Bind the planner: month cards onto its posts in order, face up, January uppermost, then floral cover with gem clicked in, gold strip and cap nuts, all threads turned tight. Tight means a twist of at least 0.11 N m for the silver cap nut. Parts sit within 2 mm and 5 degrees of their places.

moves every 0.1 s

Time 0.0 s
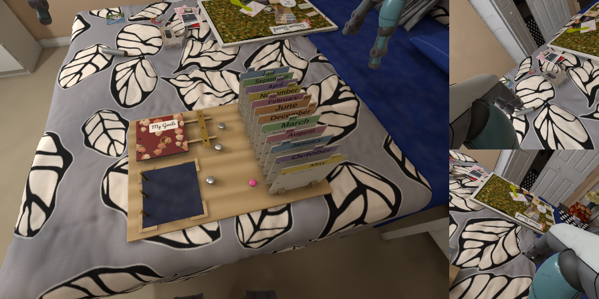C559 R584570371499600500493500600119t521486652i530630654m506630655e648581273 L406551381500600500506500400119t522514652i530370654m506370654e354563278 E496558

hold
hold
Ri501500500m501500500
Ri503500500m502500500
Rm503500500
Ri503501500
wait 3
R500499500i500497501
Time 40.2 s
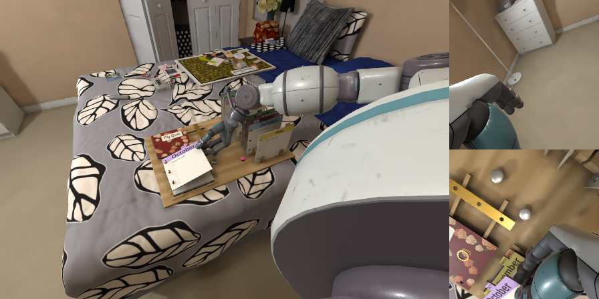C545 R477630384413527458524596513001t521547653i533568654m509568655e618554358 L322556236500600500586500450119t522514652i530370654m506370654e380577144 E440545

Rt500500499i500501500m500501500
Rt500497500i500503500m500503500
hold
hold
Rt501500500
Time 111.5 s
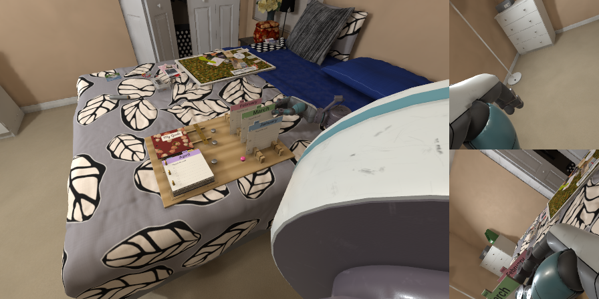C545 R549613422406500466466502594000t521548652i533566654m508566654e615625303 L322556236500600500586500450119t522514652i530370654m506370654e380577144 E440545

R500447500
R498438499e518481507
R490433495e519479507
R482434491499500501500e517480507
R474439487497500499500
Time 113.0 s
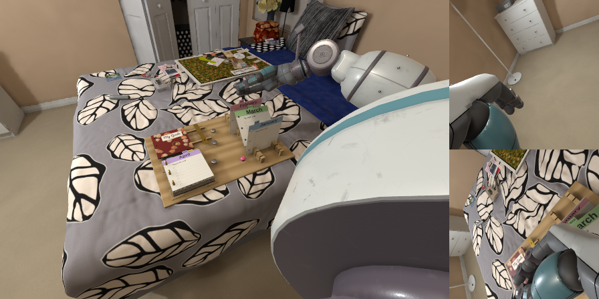C545 R511581402407516467489573568000t522550652i534566654m509565654e645568319 L322556236500600500586500450119t522514652i530370654m506370654e380577144 E440545

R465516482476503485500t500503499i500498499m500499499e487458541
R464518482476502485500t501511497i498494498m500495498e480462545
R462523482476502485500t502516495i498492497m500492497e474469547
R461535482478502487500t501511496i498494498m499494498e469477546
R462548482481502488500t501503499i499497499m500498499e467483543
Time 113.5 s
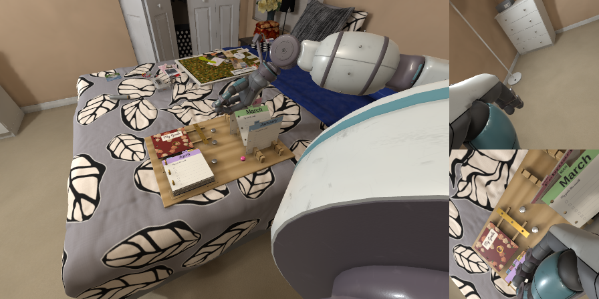C545 R494590393410524463510593535000t522553651i533564654m509563653e635550341 L322555236500600500586500450119t522514652i530370654m506370654e380577144 E440545

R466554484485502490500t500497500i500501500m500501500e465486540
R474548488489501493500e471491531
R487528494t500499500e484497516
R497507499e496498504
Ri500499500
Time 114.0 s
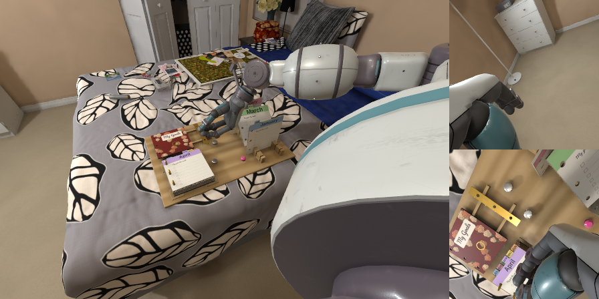C545 R481611387412526460522596516000t522550652i534565654m509564653e624546354 L322556236500600500586500450119t522514652i530370654m506370654e380577144 E440545

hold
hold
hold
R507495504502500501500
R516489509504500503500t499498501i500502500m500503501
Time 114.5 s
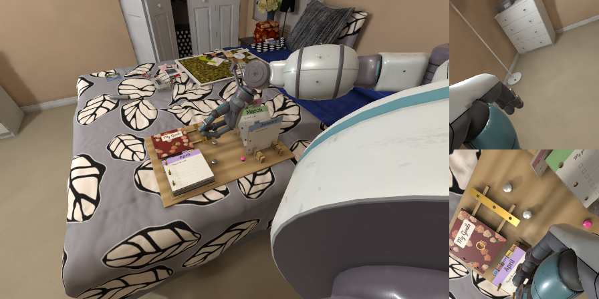C545 R482610387412527460521596517000t522550652i534565654m509564653e625547353 L322556236500600500586500450119t522514652i530370654m506370654e380577144 E440545

R528481517507501506500t499493501i500507500m500508501
R537474522509501508500t499491501i500510500m500510501
R546471527510501509500t500493501e530514462
R551471530511501509500m500504500e528515461
R555477533511502509500e524518462
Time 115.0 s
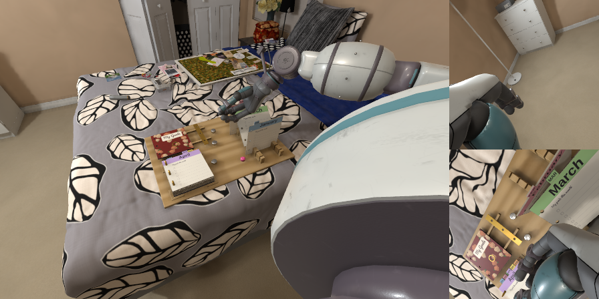C545 R498599398409522464511595530012t521542653i534574654m509574654e638553337 L322556236500600500586500450119t522514652i530370654m506370654e380577144 E440545

R558485535510502508500e519520466
R559494535508501507500e514521471
R560500535507501507500e509521477
R560503536507501507500e505522482
R560504535508501506500e502520487
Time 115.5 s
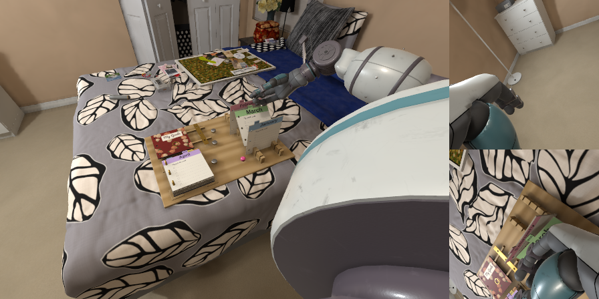C545 R528594415406515470500590544013t521541653i534575654m509575654e645563322 L322556236500600500586500450119t522514652i530370654m506370654e380577144 E440545

R558506535508501506500
R555513533507501506500
R542532526507501505500
R526551518506501504500
R509558509504501504500e490528498
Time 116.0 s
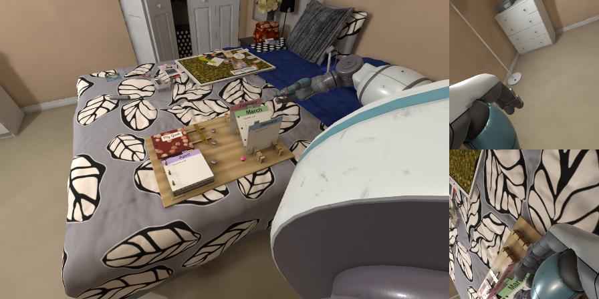C545 R556606432404509472491582557013t521541653i534575654m509575654e642577320 L322556236500600500586500450119t522514652i530370654m506370654e380577144 E440545

R499553503503501503500
R495539499
R494525498
R496511499
hold
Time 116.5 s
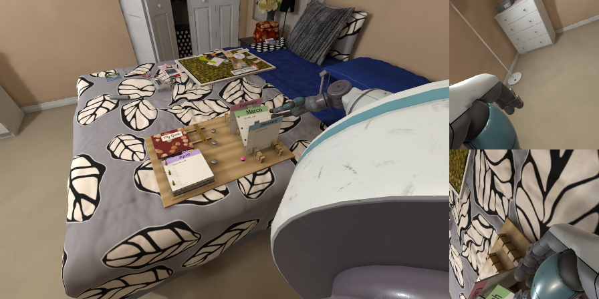C545 R554624433404506473489580559013t521541653i534575654m509575654e638585320 L322556236500600500586500450119t522514652i530370654m506370654e380577144 E440545

R500500500
hold
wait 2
R492499498501499500500
R485499496
R482499495500499501500
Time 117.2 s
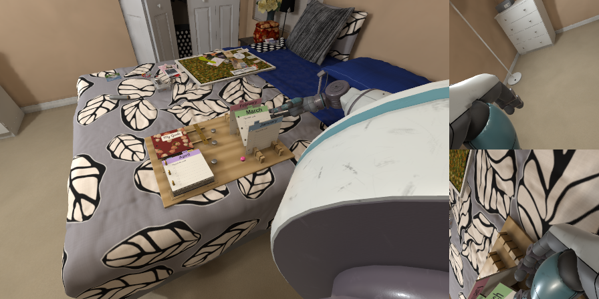C545 R551624432404507473489580560013t521541653i534575654m509575654e638585320 L322556236500600500586500450119t522514652i530370654m506370654e380577144 E440545

R485499495t501503500m500499500
R491500497t501507500i500497501m500495500
R495500499
Rt500506500i500496500m500495500
Rt500505500i500493500m500495500
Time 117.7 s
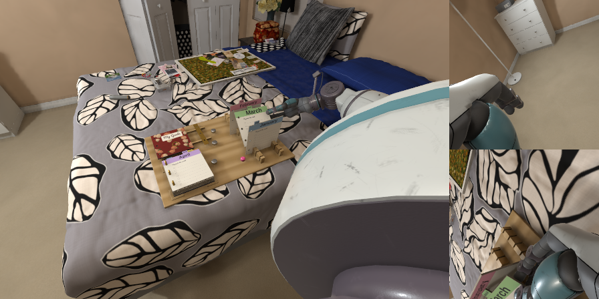C545 R547624431404506472488580559003t522547654i534572655m509570654e638586320 L322556236500600500586500450119t522514652i530370654m506370654e380577144 E440545

Rt500504500m500495500
Rt500500499i500494500m500500499
Rt500508497i499497498m500497498
Rt501516494i498495497m499494497
Rt502522492i498493496m499492496
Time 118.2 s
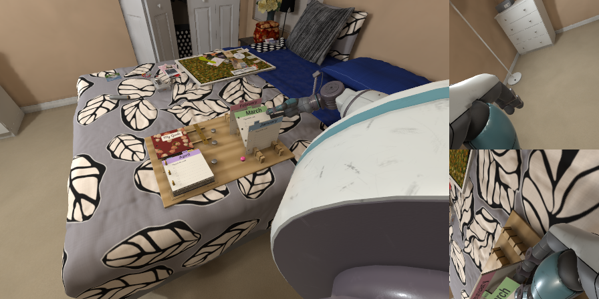C545 R547624431404506472488580559000t521549653i534568655m509568654e638586320 L322556236500600500586500450119t522514652i530370654m506370654e380577144 E440545

R500498499501500500500t502520493
R501493499503500501500m499492496
R501487498506500502500t502518493
R502480498508500504500i498491496
R502472498509500505500
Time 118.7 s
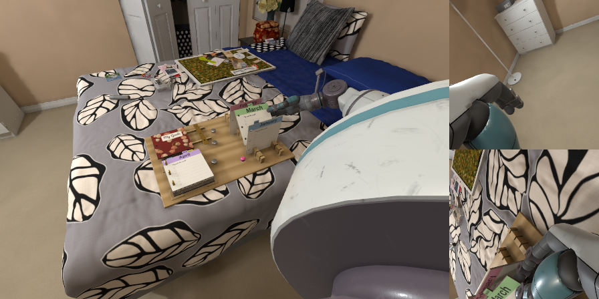C545 R547619430404506473486575565000t521550653i534568654m509568654e638588317 L322556236500600500586500450119t522514652i530370654m506370654e380577144 E440545

R502461498509500505500e505500490
R500449498508500504500
R496440495505500503500
R490436493501500501500
R481438488495500498500
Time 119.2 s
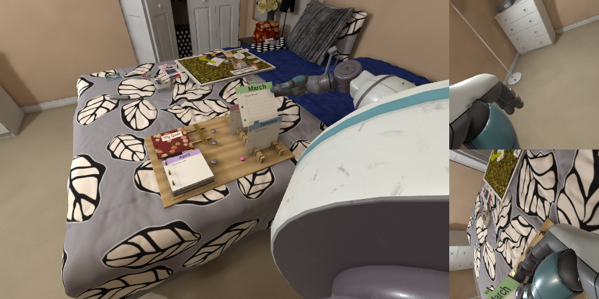C545 R546593428404504474483567573000t521550653i534568654m509568654e642584314 L322556236500600500586500450119t522514652i530370654m506370654e380577144 E440545

R472446484490499495500e511457513
R459471475485499491500e509453516
R449496468483499489500e505457517
R444512464482499488500e500461520
R444515464482499487500
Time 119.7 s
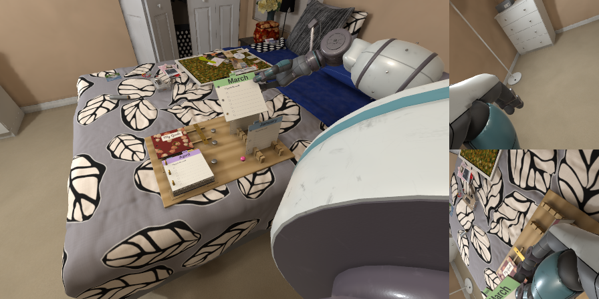C545 R525581415405512471494584554000t521550653i534568654m509568654e646562322 L322556236500600500586500450119t522514652i530370654m506370654e380577144 E440545

R445516464482499486500
R445517464482499486500
R445520465482499487500e476475541
R447525467483499488500e471486542
R452535471487499490500e469494539
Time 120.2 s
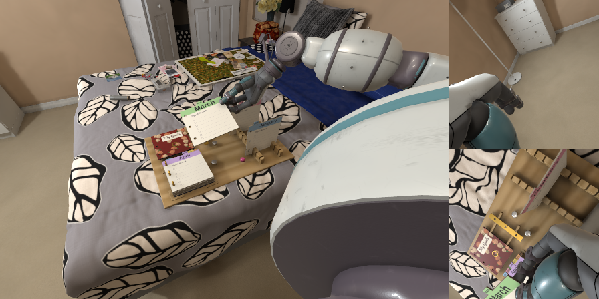C545 R497592396410523464515596525000t521550653i534568654m509568654e635549341 L322556236499600500586501450119t522514652i530370654m506370654e380578144 E440545

R457544475490499492500e470497535
R463548481493499494500e469494533
R470552485494499495500e470494530
R478546490e476493523
R485537493498500498500
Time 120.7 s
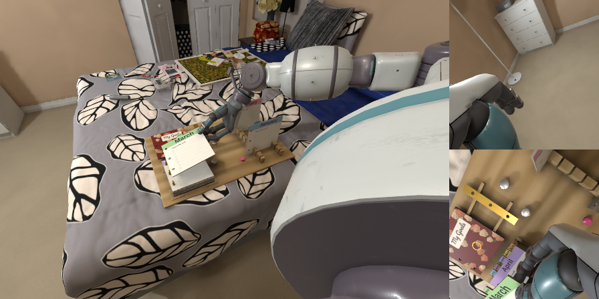C545 R480613386413527459524596512000t521550653i534568654m509568654e620546357 L322556236500600500586500450119t522514652i530370654m506370654e380577144 E440545

R492528496
R496520498
R499511499
Re501504499
hold
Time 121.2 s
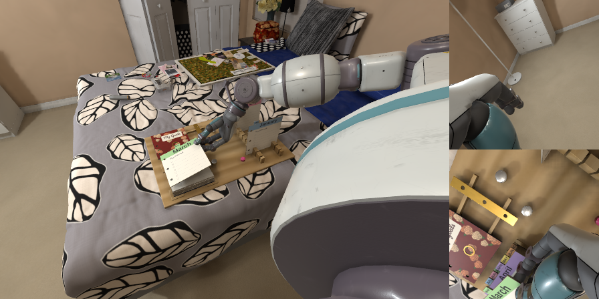C545 R476624385413528459525596512000t521550653i534568654m509568654e616545360 L322556236500600500586500450119t522514652i530370654m506370654e380577144 E440545

hold
R500501501499500502500
R501502502499499503500
R501504502499499502500
R500505501
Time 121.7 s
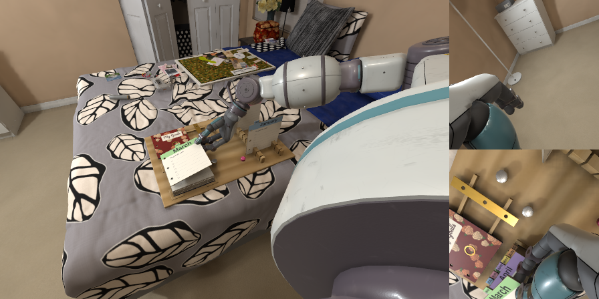C545 R477625385413525458523597511000t521550653i534568654m509568654e617546360 L322555236500600500586500450119t522514652i530370654m506370654e380577144 E440545

R500506500
R500506500
R500507500
R500507500
R500507500
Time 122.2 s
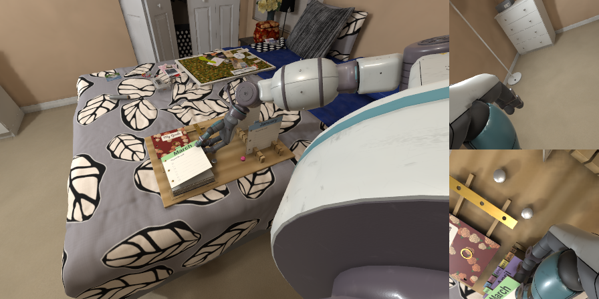C545 R476628385413525458523597511000t521550653i534568654m509568654e615546361 L322555236500600500586500450119t522514652i530370654m506370654e380577144 E440545

R500506500
R500504500
hold
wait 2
Rt501509497i499496499m500496498
Rt501500500i500499500m500499500
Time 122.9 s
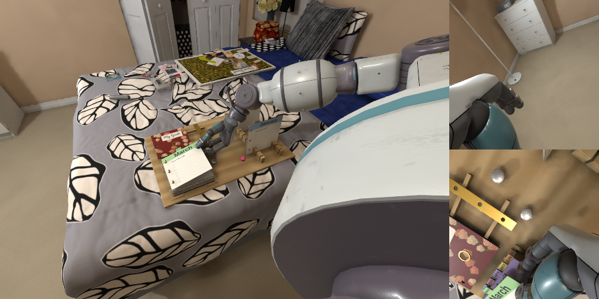C545 R476630385413525458523597511000t521550653i534568654m509568654e615546361 L322555236500600500586500450119t522514652i530370654m506370654e380577144 E440545

Rt500499500i500501500m500501500
hold
Rt500500499i500501500m500501500
Ri500501500m500501500
Rt500497500i500504500m500504500
hold
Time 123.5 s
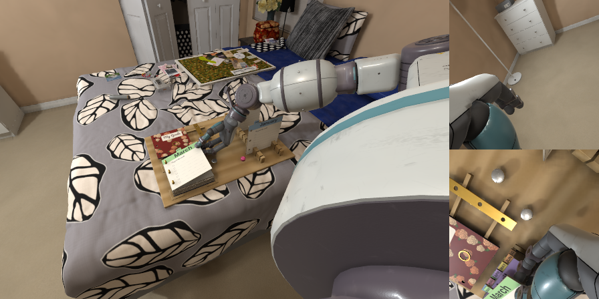C545 R476630385413525458523597511003t521547653i534571654m509571654e615546361 L322555236500600500586500450119t522514652i530370654m506370654e380577144 E440545

Ri500502500
Rt500499500
R500500500501500498500
R501501500503500495500m500499500
R502502500504500491500
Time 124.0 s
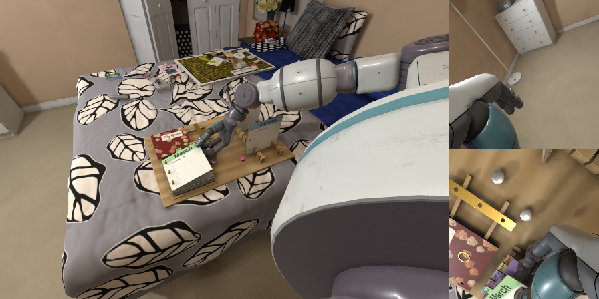C545 R477630385414528458526596512008t521545653i534573654m509574654e615546361 L322555236500600500586500450119t522514652i530370654m506370654e380577144 E440545

R502503500505500489500
R502503501506500488500
R504504502506501488500i500499500
R506502503506501489500
R508500503506500490500
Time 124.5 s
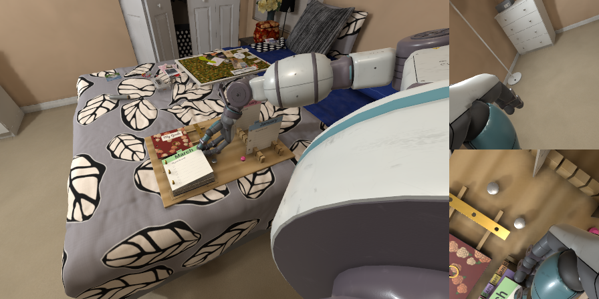C545 R479633386421549463544587521007t521545653i534572654m509573654e612544364 L322556236500600500586500450119t522514652i530370654m506370654e380577144 E440545

R509489504508499495500
R509471503510497503500t500499500
R513453505513496510500t500498500
R518442509517494514500i500501500
R525443515519494516500
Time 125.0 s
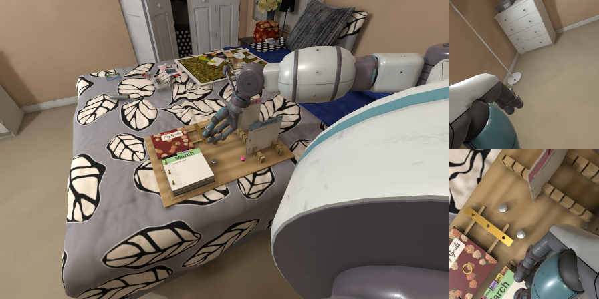C545 R485616389419551469537584541008t521543653i534572654m509573654e624548353 L322556236500600500586500450119t522514652i530370654m506370654e380577144 E440545

R530451522520493518500
R534459528521493519500m500501500
R537463531521493519500
R541469535521493519500
R547477540521493518500
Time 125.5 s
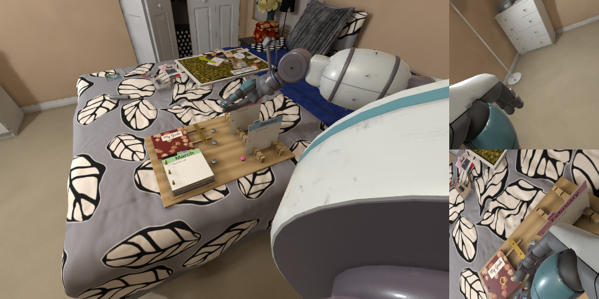C545 R502594403410535474506569572010t521543653i534573654m509574654e642562328 L322555236500600500586500450119t522514652i530370654m506370654e380577144 E440545

R551487545520494518500
R554496547518495517500
R554502548517495516500
R554503548517495515500
R553505548518495515500e466556503
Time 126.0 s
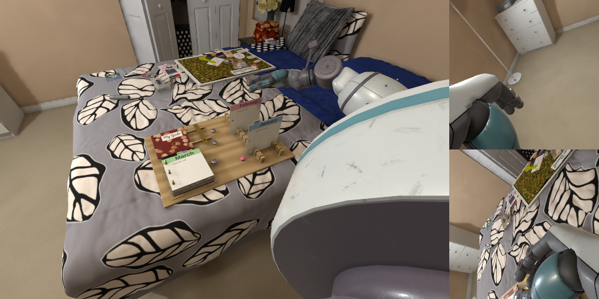C545 R526590424405519474484543589010t521543653i534573654m509574654e637590316 L322555236500600500586500450119t522514652i530370654m506370654e380577144 E440545

R553508547518495516500e460548514
R544522540517495515500
R529543529515495513500
R512557516512496510500
R500558505508498507500
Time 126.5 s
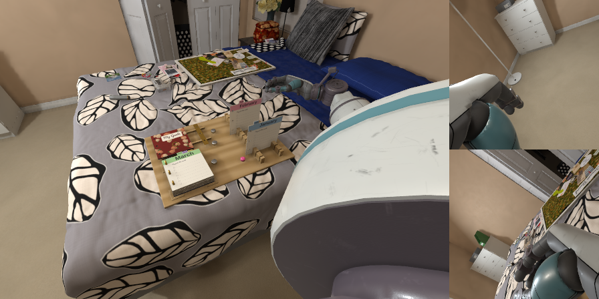C545 R548605444405502468468508594010t521543653i534573654m509574654e615613323 L322556236499600500586500450119t522514652i530370654m506370654e380577144 E440545

R494546499505499503500
R495533497503499501500
R497518498
R499509499501500500500
hold
